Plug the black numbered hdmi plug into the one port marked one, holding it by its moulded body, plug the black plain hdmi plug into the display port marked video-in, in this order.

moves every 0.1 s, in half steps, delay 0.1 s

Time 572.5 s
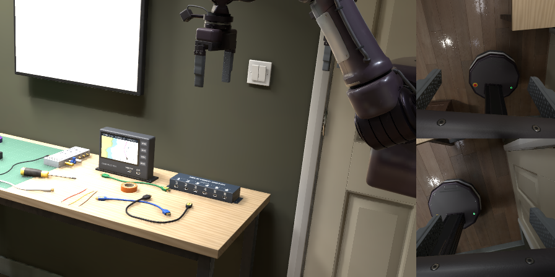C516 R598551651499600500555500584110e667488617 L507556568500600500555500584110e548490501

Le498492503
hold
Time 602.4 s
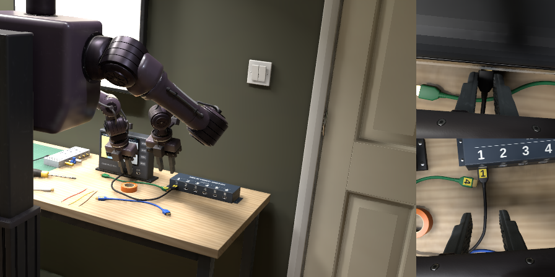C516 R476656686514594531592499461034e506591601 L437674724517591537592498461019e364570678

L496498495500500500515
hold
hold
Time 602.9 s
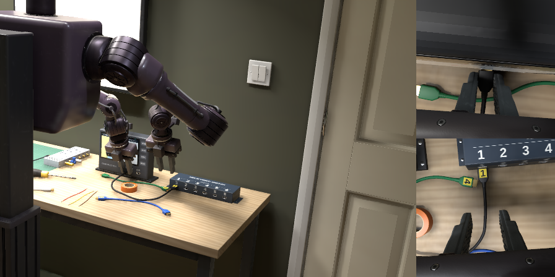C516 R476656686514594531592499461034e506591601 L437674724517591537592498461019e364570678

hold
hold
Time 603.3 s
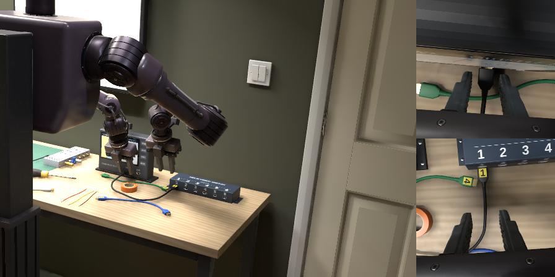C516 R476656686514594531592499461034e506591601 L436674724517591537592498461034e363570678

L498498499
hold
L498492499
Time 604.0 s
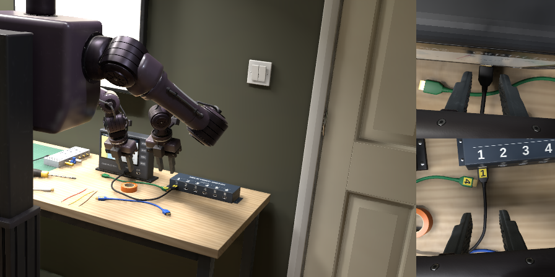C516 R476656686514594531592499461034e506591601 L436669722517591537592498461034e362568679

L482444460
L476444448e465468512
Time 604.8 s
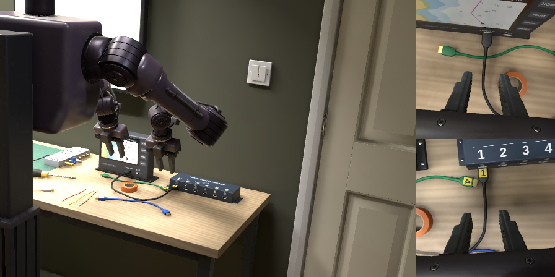C516 R476656686514594531592499461034e506591601 L429652707517591537592498461034e349558683

hold
hold
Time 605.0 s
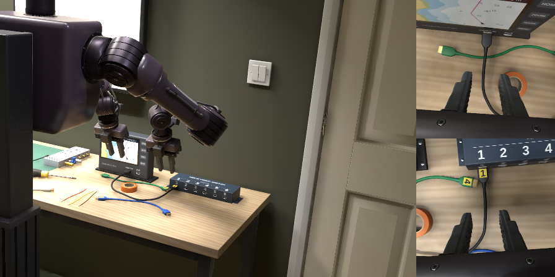C516 R476656686514594531592499461034e506591601 L430653708517591537592498461034e349558683

hold
hold
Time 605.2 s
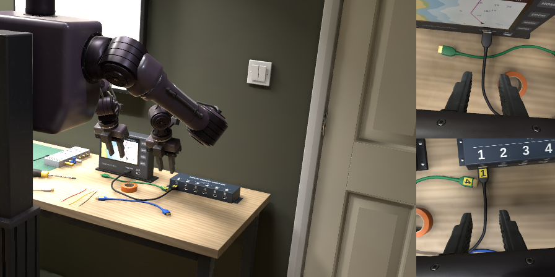C516 R476656686514594531592499461034e506591601 L430653707517591537592498461034e349558683

hold
hold
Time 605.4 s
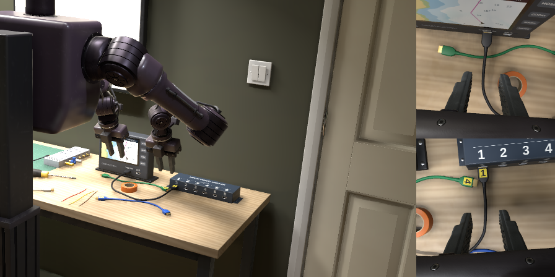C516 R476656686514594531592499461034e506591601 L430653707517591537592498461034e349558683

hold
hold
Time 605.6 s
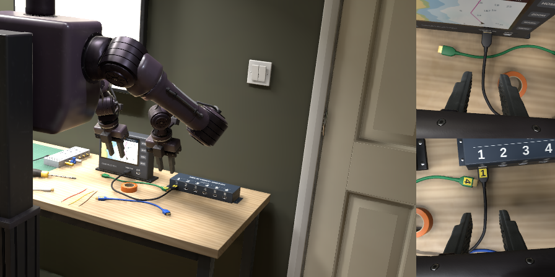C516 R476656686514594531592499461034e506591601 L430653707517591537592498461034e349558683

done
